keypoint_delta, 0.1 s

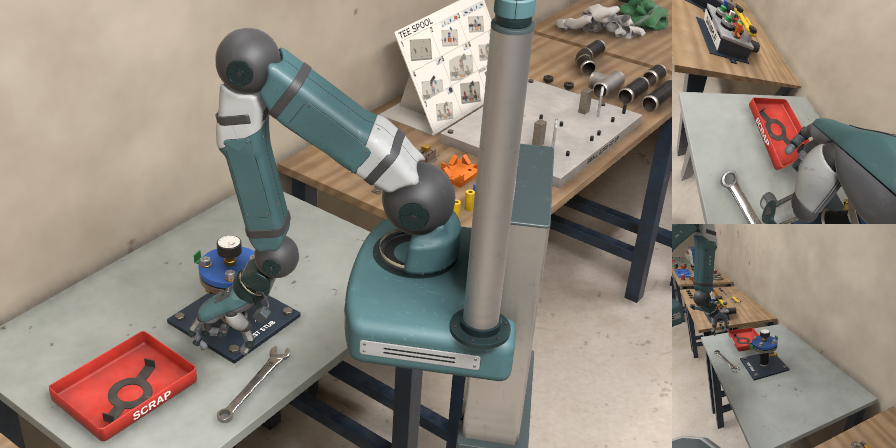R -200 1192 1391, 5 100 -1, -98 5 21, 41, tips 15 9 118, 15 86 118, 6 43 74. Base. Camera 1333, 0 55 83, 100 0 0

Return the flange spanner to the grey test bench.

R494489493497499503505499499t500500500i500500500m500500500 B500500500
